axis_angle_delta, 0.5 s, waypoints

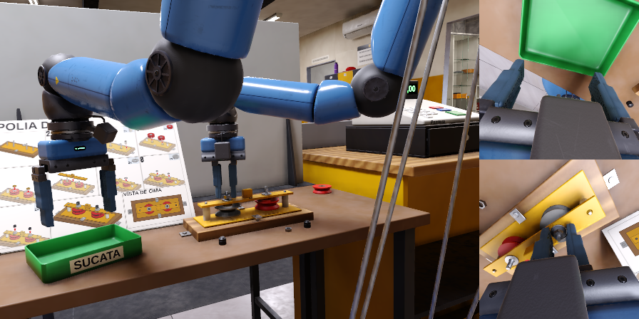R 492 -82 82, 0 0 -100, 75 67 0, 22. L 537 222 102, 0 0 -100, 0 -100 0, 94. Base. Camera -65 460 245, 68 -72 -12, -73 -68 -5

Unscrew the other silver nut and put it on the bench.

right position: 0.0 0.0 0.0; rotation: 0.00 0.00 -1.00 65.7
base: 0.0 0.0 0.0
